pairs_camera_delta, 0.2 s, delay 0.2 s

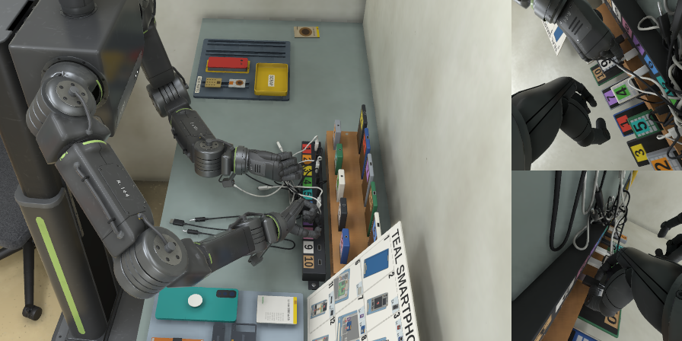R 148 122 1364, 94 27 22, 4 -71 70, 4, tips 15 26 90, 15 49 92, 5 37 55, -8 35 49, -18 35 45. L 95 -17 1387, 84 -26 47, -54 -47 70, 13, tips 14 -22 90, 14 -57 91, 5 -36 62, -8 -34 56, -18 -33 50. Base. Camera 1109, 0 -71 -71

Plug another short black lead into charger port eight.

R: position x=+0 y=+2 z=+2 rotation rx=+0.0 ry=+0.0 rz=+0.1 grip=-4 thumb thumb_x=+0 thumb_y=+4 thumb_z=-1 index index_x=+1 index_y=-4 index_z=-2 middle middle_x=+0 middle_y=+0 middle_z=-1 ring ring_x=+0 ring_y=+0 ring_z=-1 little little_x=+0 little_y=+0 little_z=+0 | L: position x=+0 y=+0 z=+0 thumb thumb_x=-1 thumb_y=+1 thumb_z=+0 index index_x=+0 index_y=+0 index_z=+0 middle middle_x=+0 middle_y=-1 middle_z=+0 ring ring_x=+0 ring_y=+0 ring_z=+0 little little_x=+1 little_y=+0 little_z=+0 | base forward=+0 left=+0 turn_left=+0.0
